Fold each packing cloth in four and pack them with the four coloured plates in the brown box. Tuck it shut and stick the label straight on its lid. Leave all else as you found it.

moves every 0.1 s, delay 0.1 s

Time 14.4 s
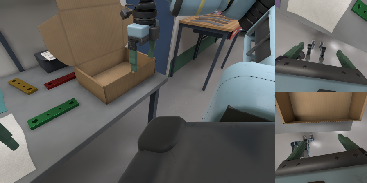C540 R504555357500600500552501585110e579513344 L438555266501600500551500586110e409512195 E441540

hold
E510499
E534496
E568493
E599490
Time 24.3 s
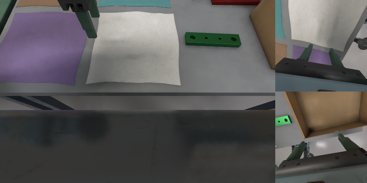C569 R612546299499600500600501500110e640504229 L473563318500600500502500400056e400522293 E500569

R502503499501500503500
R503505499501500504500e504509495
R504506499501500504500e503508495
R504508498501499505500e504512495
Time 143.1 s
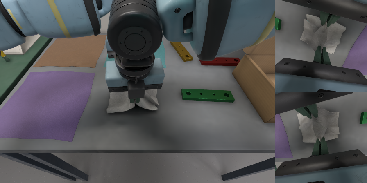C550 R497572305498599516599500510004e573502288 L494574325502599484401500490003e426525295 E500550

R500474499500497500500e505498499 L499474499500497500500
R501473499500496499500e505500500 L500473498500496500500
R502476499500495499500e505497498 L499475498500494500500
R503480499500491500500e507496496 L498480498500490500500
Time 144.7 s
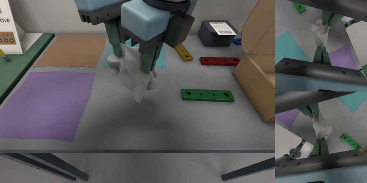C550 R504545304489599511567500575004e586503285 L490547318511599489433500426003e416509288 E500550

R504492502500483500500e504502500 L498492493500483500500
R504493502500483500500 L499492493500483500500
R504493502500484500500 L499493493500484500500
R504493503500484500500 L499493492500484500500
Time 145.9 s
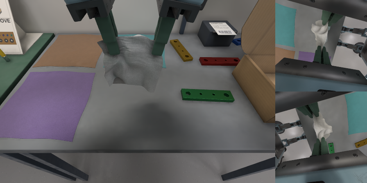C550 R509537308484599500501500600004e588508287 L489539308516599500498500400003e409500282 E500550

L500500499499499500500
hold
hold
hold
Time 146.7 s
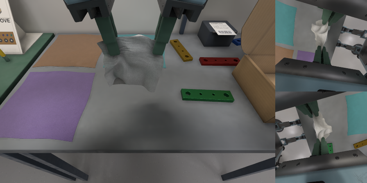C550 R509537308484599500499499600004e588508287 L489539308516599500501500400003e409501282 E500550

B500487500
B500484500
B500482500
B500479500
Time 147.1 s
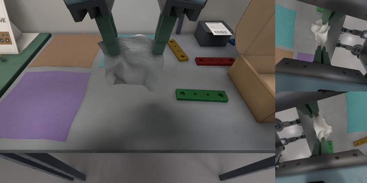C550 R509537308484599500499499600004e588508287 L489539308516599500501500400003e409501282 E500550

B500476500
B500474501
B500472501
B500469501
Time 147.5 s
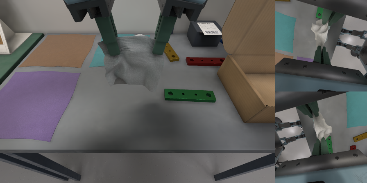C550 R509537308484599500499499600004e588508287 L489539308516599500501500400003e409501282 E500550

B500467500
B500466500
B500465501
B500463501
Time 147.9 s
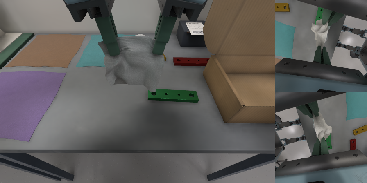C550 R509537308484599500499499600004e588508287 L489539308516599500501500400003e409501282 E500550

B500462501
B500461500
B500461500
B500461501
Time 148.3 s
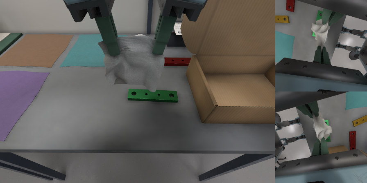C550 R509537308484599500499499600004e588508287 L489539308516599500501500400003e409501282 E500550

B500461501
B500461501
B500462501
B500463501
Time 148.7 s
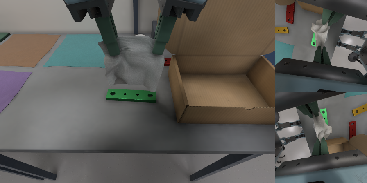C550 R509537308484599500499499600004e590508287 L489539308516599500501500400003e411501282 E500550

B500464500
B500465500
B500467501
B500469501
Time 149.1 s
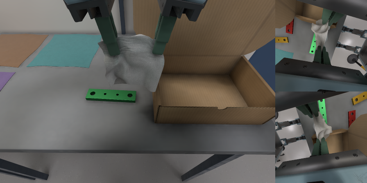C550 R509537308484599500499499600004e589508288 L489539308516599500501500400003e410501282 E500550

B500471500
B500473500
B500475501
B500477501
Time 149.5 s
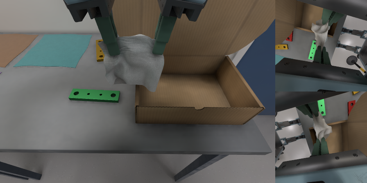C550 R509537308484599500499499600004e588508287 L489539308516599500501500400003e409501282 E500550

B500480500
B500483500
B500486500
B500489500
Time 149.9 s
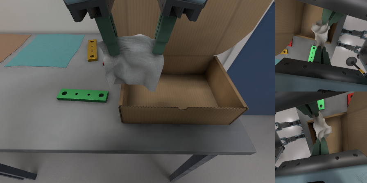C550 R509537308484599500499499600004e588508287 L489539308516599500501500400003e409501282 E500550

B500493500
B500496500
hold
hold
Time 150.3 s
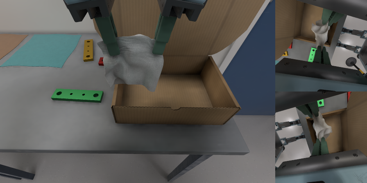C550 R509537308484599500499499600004e588508287 L489539308516599500501500400003e408501282 E500550

hold
R502500503501500500500 L502500503501500500500
R505501506503500500500 L505501506503500500500
R508503511506500500500 L508503511506500500500
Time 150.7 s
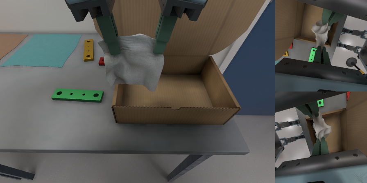C550 R509537309484599502499498600004e588508287 L489539309516599501501501400003e409501282 E500550

R511505516508500500500 L510504516508500500500
R512506518509500500500 L512506518509501500500
R511507518509500500500 L511507518510501500500
R509508517510500500500 L509508518511500500500
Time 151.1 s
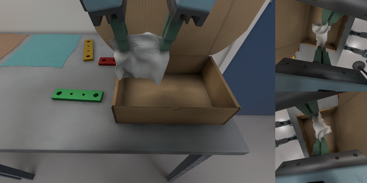C550 R514539316484598513499487599004e592509286 L494541315516598512500512401003e412501284 E500550

R507509516510500500500 L508508517511500500500
R506510515510500500500 L506510516510500500500e504499501
R505512515509500500500 L505512516509500500500e503500501
R504513515509500500500 L504513516509500500500e501503502
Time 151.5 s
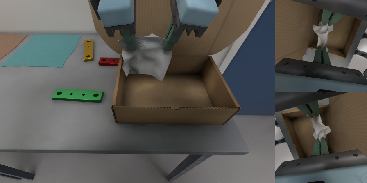C550 R517544324484594529500471596004e597513286 L497546324515595529500529404003e415502285 E500550

R503515515509500500500 L503515515509500500500e500504502
R502516514509500500500 L503516514509500500500
R502517512509500500500e506506499 L502517512509500500500
R501518509507500500500 L501518509507500500500
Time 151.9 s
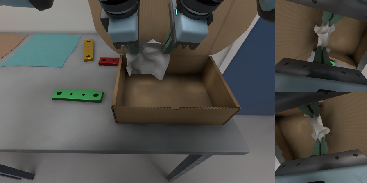C550 R518551330484590541500458591004e600516285 L498553330515590541500541409003e415504286 E500550

R500518506505500500500 L500518507505500500500
R500519504503500500500 L500519505504500500500
R500519502 L500519503
R500518499 L500518499500500500500
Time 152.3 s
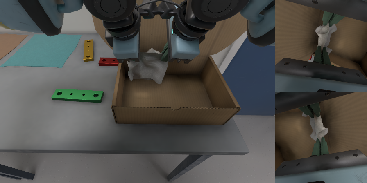C550 R518560332484587546500454589004e601520286 L498561332515587546500547412003e415507287 E500550

R500517494499500500500 L500517495498500500500
R500515488497500500500 L499515489497500500500
R500514484497500500500 L499514484497500500500e498502500
R500514482497500500500e503502498 L500514482497500500500e498501500
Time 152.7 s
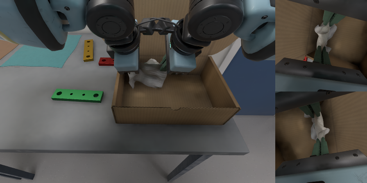C550 R518566328484589543500456590004e602523286 L498568328515589543500543410003e414510288 E500550

R500513481496500500500 L500513481497500500500e498502500
R500512481496500500500 L500512482496500500500e497504501
R500512481496500500500 L500512482496500500500e499503501
R500511482496500500500 L500512482495500500500
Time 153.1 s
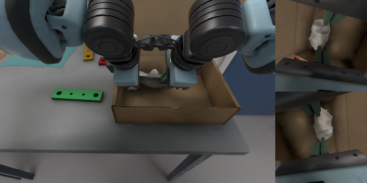C550 R518572320484591538500461592004e603524286 L498573320516591538500539408003e414511289 E500550

R500511482495500500500 L500511482495500500500
R500510482495500500500 L500510483496500500500
R500509483496500500500 L499509483496500500500
R500506487497499500500 L499507487497500500500
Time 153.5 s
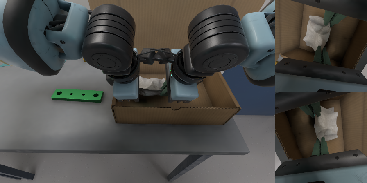C550 R518576313484593533500467594004e604526286 L498577313516593533500534406003e413512289 E500550

R500503492498500500500 L500504492498500500500
R500502497499500500500
R500501499
L500500500
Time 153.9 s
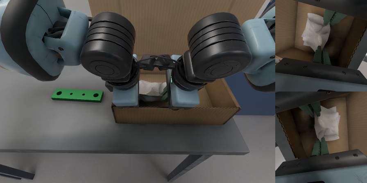C550 R518577310484594531500469595004e604527286 L498579310516594531500531405003e413513289 E500550

hold
R500500500500500500525 L500500500500500500524
hold
hold
hold
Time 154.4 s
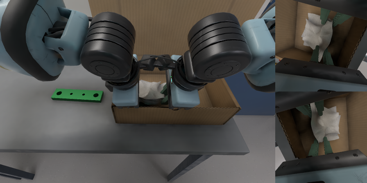C550 R518577310484594531500469595025e604527286 L498579310516594531500531405022e413513289 E500550

hold
hold
R500498498499500500500 L500497496498500500500
R500495495497500500500 L500493493497500500500
R500490492495500500500 L500487490495500500500
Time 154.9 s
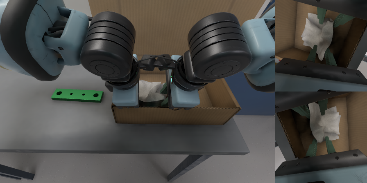C550 R518577309484594529500470595029e604527286 L498578309516594529500529404027e413513289 E500550

R500485490494500500500 L500481488492500500500
R500482491494500500500 L500476489491500500500e499488495
R500481492494500500500 L500473492492500500504
R500480494494500500500 L498474495493500501500
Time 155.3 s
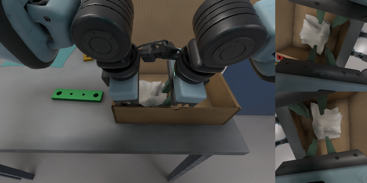C550 R518570305484596521500479598029e604523285 L498569304516597518500519402027e412509287 E500550

R500479496494500500505e497487498 L495476498494500502506
R501479498494501498500 L488478501495500503500
R502478500495501497509 L480480502495499504506
R504477503495500496500 L475482504495499504500
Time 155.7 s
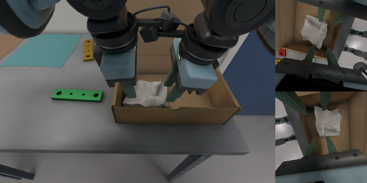C550 R519562303485598513500486599034e603519285 L495560304513599511499511401037e411506286 E500550

R507478506494500495507 L474486507495500504506
R509484508494501495500 L475492509496500505500
R508491509495501495506 L476497510497500505504e491499496
R508498513497500495500 L477501512497500505500e493500497
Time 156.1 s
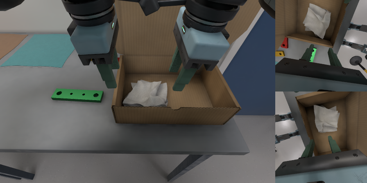C550 R521553305492600505500495600047e600515285 L485554306507600504500504400049e406506284 E500550

R507501516498500495500 L479503514498499504500e493502498
R506503514498500495500 L484504512499499503500
R503503510 L490502508499500502500
R502503505 L495501503
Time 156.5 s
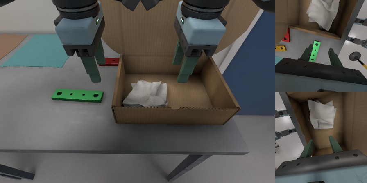C550 R524553311499600501500499600053e597514286 L476555312501600501500501400053e403507283 E500550

R501501501500500500503 L499500500500500501503
L500500500
L500500500
hold
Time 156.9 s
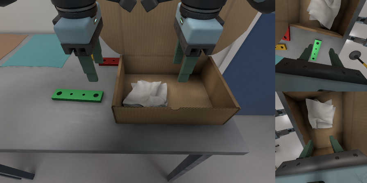C550 R525554312500600500500500600056e596515287 L474555313500600500500500400056e403507283 E500550

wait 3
R499500500
hold
hold
R500500501
hold
